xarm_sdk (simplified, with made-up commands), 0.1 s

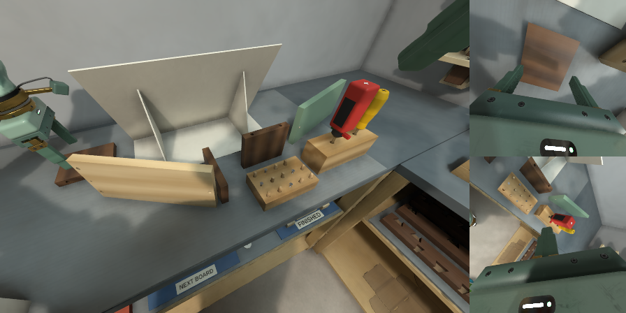R 437 -153 326, 57 -1 -82, 82 -1 57, 0. L 517 453 76, 8 -9 -99, -82 -57 -2, 92. Base. Head 5 46. Camera 244 7 372, 70 6 -72, 8 -100 0
right.set_servo_cartesian([436.7, -152.5, 326.1, 144.9, 0.2, 89.2])
right.set_gripper_position(0)
left.set_servo_cartesian([516.8, 452.6, 76.3, -179.0, -6.7, -55.1])
left.set_gripper_position(713)
base.move(0.0, 0.0, 0.0)
head.move(4.7, 45.7)

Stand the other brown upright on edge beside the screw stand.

right.set_servo_cartesian([436.9, -152.7, 325.8, 144.9, 0.2, 89.3])
left.set_servo_cartesian([540.3, 426.3, 88.3, -179.2, -1.9, -58.9])
left.set_gripper_position(850)
base.move(0.1, 0.0, 0.0)
